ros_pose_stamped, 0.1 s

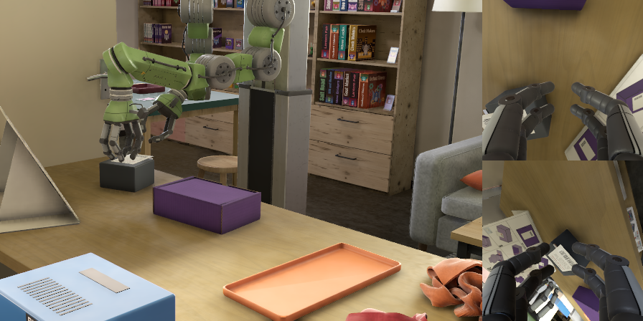R 399 2 886, 72 12 -68, -67 37 -64, 30, tips 19 -25 147, 18 21 146, -18 21 147, -18 -21 147. L 595 204 886, 0 0 -100, 97 24 0, 23, tips 19 20 147, 18 -19 147, -18 -20 147, -18 20 147. Base. Camera 1376 1703 1283, -60 -76 -24, -79 62 2
right_pose: {position: {x: 0.3986, y: 0.0021, z: 0.8861}, orientation: {x: -0.532, y: 0.747, z: -0.176, w: 0.358}}
right_gripper: {position: 0.0304}
right_thumb: {thumb_x: 0.0187, thumb_y: -0.0251, thumb_z: 0.1468}
right_index: {index_x: 0.0184, index_y: 0.0213, index_z: 0.1464}
right_middle: {middle_x: -0.0184, middle_y: 0.0211, middle_z: 0.1466}
right_ring: {ring_x: -0.0184, ring_y: -0.0210, ring_z: 0.1466}
left_pose: {position: {x: 0.5951, y: 0.2045, z: 0.8857}, orientation: {x: 0.615, y: 0.789, z: 0.000, w: 0.000}}
left_gripper: {position: 0.0230}
left_thumb: {thumb_x: 0.0185, thumb_y: 0.0196, thumb_z: 0.1465}
left_index: {index_x: 0.0184, index_y: -0.0194, index_z: 0.1468}
left_middle: {middle_x: -0.0184, middle_y: -0.0197, middle_z: 0.1465}
left_ring: {ring_x: -0.0184, ring_y: 0.0199, ring_z: 0.1467}
base: {forward: 0.0000, left: 0.0000, turn_left: 0.000}

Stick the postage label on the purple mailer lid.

right_pose: {position: {x: 0.4018, y: 0.0076, z: 0.8812}, orientation: {x: -0.584, y: 0.688, z: -0.196, w: 0.384}}
right_gripper: {position: 0.0187}
right_thumb: {thumb_x: 0.0187, thumb_y: -0.0207, thumb_z: 0.1457}
right_index: {index_x: 0.0184, index_y: 0.0155, index_z: 0.1449}
right_middle: {middle_x: -0.0184, middle_y: 0.0142, middle_z: 0.1446}
right_ring: {ring_x: -0.0184, ring_y: -0.0140, ring_z: 0.1446}
left_pose: {position: {x: 0.5954, y: 0.2041, z: 0.8856}, orientation: {x: 0.750, y: 0.662, z: 0.000, w: 0.000}}
left_gripper: {position: 0.0234}
left_thumb: {thumb_x: 0.0185, thumb_y: 0.0200, thumb_z: 0.1469}
left_index: {index_x: 0.0184, index_y: -0.0198, index_z: 0.1469}
left_middle: {middle_x: -0.0184, middle_y: -0.0200, middle_z: 0.1468}
left_ring: {ring_x: -0.0184, ring_y: 0.0199, ring_z: 0.1470}
